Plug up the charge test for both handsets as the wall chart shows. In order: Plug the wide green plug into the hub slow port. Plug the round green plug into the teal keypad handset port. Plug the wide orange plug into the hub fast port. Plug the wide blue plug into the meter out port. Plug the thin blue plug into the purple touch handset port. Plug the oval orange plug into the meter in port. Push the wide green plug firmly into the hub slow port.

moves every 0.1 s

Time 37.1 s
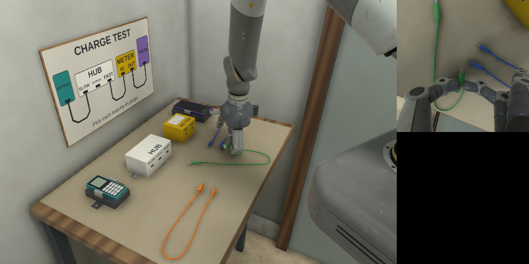C533 R531642448499600508493492599003t500484659i530615666m500509657r470611668e533489389

R500504500501500500500
R500507500503500501500
R500509499504500501500
R501508500503500500500
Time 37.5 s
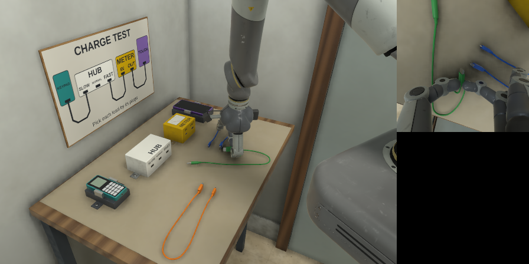C533 R531645448499599512493488599002t500484660i530612668m500509657r470609669e534490391

R500506500502500500500t500511493i500503498m500490496r500498501
R500504500t500508495i500502498m500493497r500499501
R500502500t500503498i500501499m500497499r500499500
R500502500t500499500i500499500m500501500r500501499
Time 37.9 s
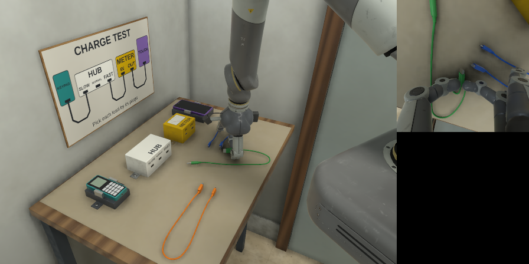C533 R531646448499599513493487599003t500483659i530610669m500510657r470608670e534490392

Rt500497500m500502500
Rt500496500i500503498m500503500
Rt500495500m500504500
Rt500495500i500511492m500506502r500508495
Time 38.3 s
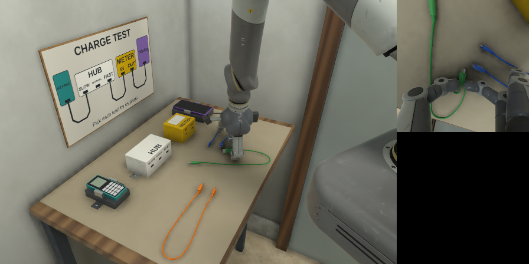C533 R531646448499599513493487599008t500482658i530610669m500513657r470609669e534491392

Ri500511492m500506502r500511493
Ri500510492m500504502r500512492
Ri500509492r500508493
Rr500505496
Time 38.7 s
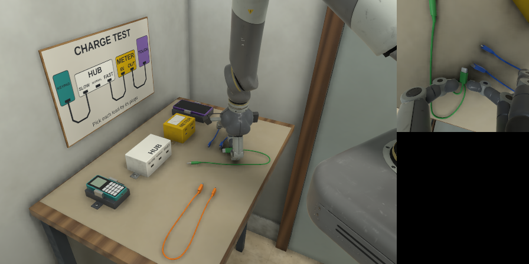C533 R531646448499599513493487599014t500480657i530620661m500518659r470621661e534491392

R500495500i500504496m500500501r500505496
R500490500i500503498r500505496
R500488500t500499501
R500488500t500501500
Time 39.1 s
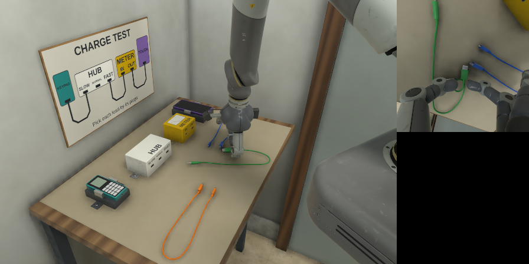C533 R531642448499599513493487599016t500478658i530625657m500518660r470624658e534488390

R501491500r500501499
R500496500
R500499500t500501500
hold
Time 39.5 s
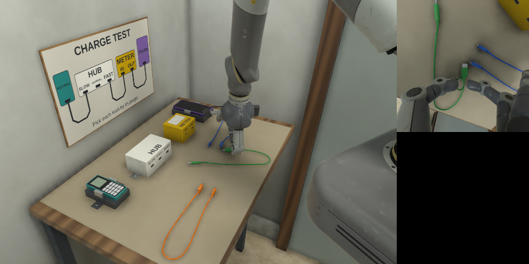C533 R531640448499599513493487599015t500479658i530625657m500518660r470623658e534487388

hold
hold
hold
R500497502498500500500t500502499m500498499r500501499
R501494503495499500500t500505497i500496503m500492496r500499501
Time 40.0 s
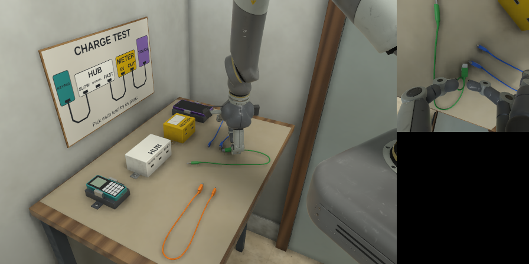C533 R531640448499599512493488599015t500480658i530625657m500518660r470623658e534487388

R503497505490499499500t500502499i500499500m500496499r500501499
R504502506487498498500t500506497i500495504m500491496r500499501
R503505505490498499500t500500501i500502498m500500501r500502498
R502506502i500503498m500503502r500503497e497510507
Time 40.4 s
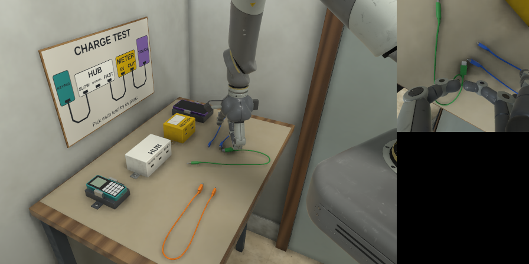C533 R532640450500600497490503599003t500484656i530621660m500510657r470622659e534492392

R501504500499500500500t500498502r500503497e497506502
Rm500504502
Rr500504497
hold
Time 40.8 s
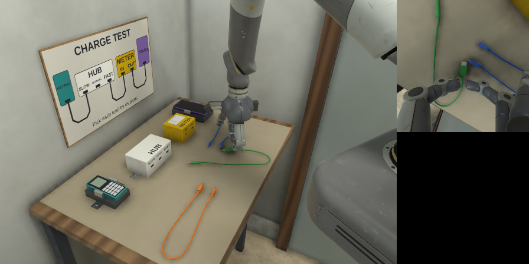C533 R532641450500600496490504599009t500482658i530625657m500515660r470622660e533493393

Rr500503497
Rr500501499
hold
hold
R497502502500501500500
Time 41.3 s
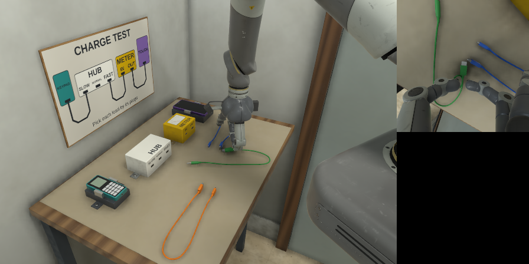C533 R532641450500600496490504599010t500482658i530625657m500515660r470625656e533493393

R494505505
R494506507
R494506506
R496505503500501500500
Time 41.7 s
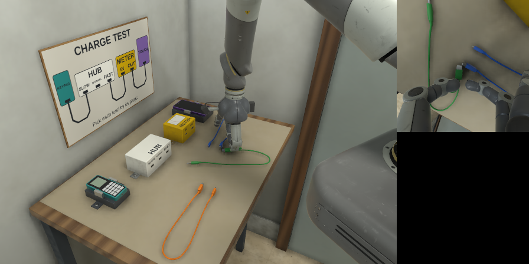C533 R530643452500600496491504599010t500482658i530625657m500515660r470625657e531496394

R499505500
R501505496
R501505493
R500502495
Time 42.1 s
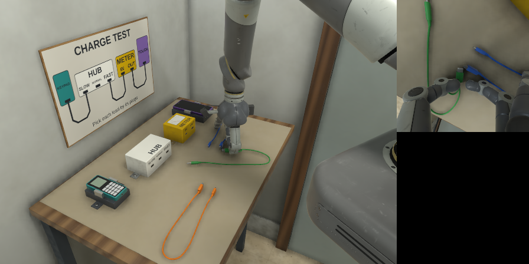C533 R529646451500600496492504600009t500483657i530625657m500515660r470625657e531497395

R500501498
hold
hold
hold
hold
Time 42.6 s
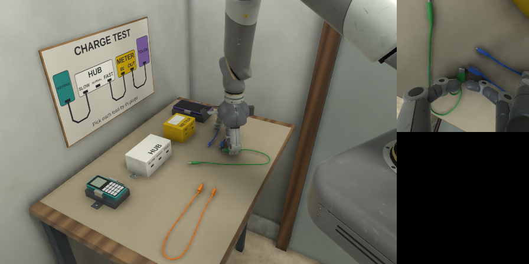C533 R529646451500600496492504600009t500483657i530625657m500515660r470625657e531497394

R500500499
R501501497t500498502
R501502496
R501502496
